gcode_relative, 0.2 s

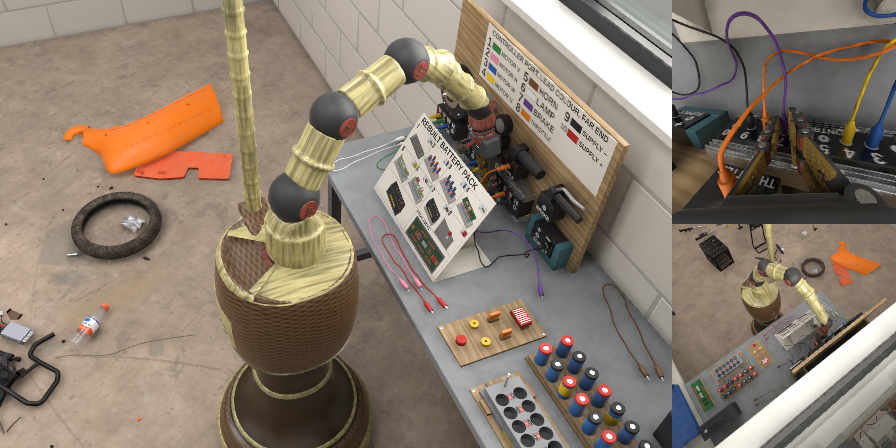R 711 109 74, 16 -28 -95, 0 96 -28, 12. Base. Camera -315 -1125 1483, 26 64 -72, 93 -37 1

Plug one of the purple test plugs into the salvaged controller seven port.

G91 G1 X-1.0 Y-0.3 Z0.2 A-0.1 B0.2 C0.0 S27.4
